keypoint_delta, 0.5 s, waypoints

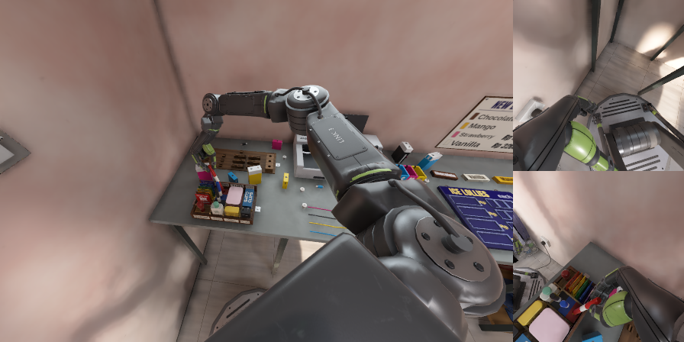R -172 464 439, 29 92 -28, -96 28 -9, 5, tips 15 36 124, 24 57 125, 6 55 125, -10 41 61, -21 40 55. L -205 787 -106, 67 74 -4, 53 -52 -67, 96, tips 15 12 123, 21 -106 124, 4 -106 125, -13 -107 122, -28 -104 102. Base. Head -33 48. Camera 1418, 0 74 67, 100 0 0

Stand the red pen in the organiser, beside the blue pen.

R501505500491504503501501504t501504499i499497499m500499500r500500500l500500500 L500500500500500500500500500 B500500500
